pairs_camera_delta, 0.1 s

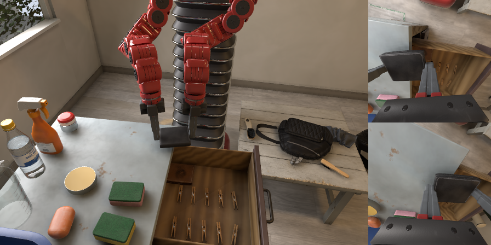R -98 49 924, 7 89 44, 99 -11 6, 0. L 28 42 932, -4 84 54, 99 -3 11, 0. Camera 1524, 0 -75 -66

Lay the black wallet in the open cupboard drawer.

R: position x=+60 y=+5 z=-9 rotation rx=+0.1 ry=+4.5 rz=+1.8 | L: position x=+49 y=+12 z=-16 rotation rx=+0.1 ry=+3.1 rz=+4.0
